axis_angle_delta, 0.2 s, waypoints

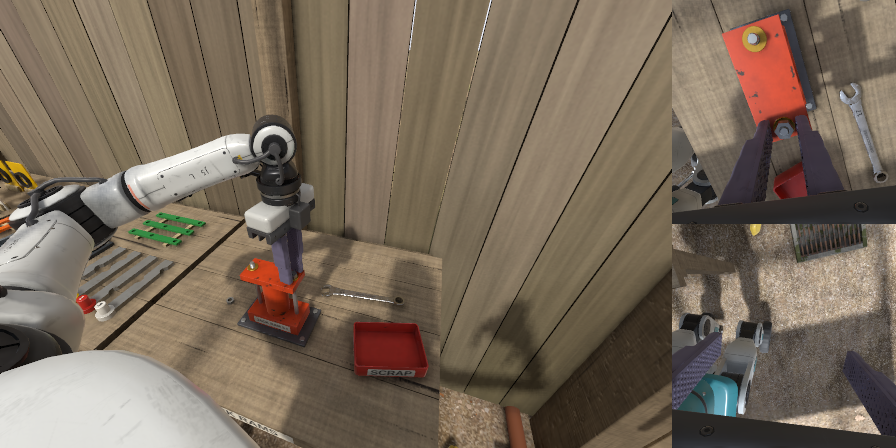R 300 -270 362, 0 0 -100, 0 -100 0, 128. L 384 373 167, 0 -1 -100, 98 20 0, 26. Base. Camera 138 57 544, 64 53 -56, 64 -77 0

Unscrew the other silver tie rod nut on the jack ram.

right position: 0.0 0.0 0.0
left position: 0.0 0.0 0.0; rotation: 0.00 0.00 -1.00 28.5
base: -0.1 0.0 0.0
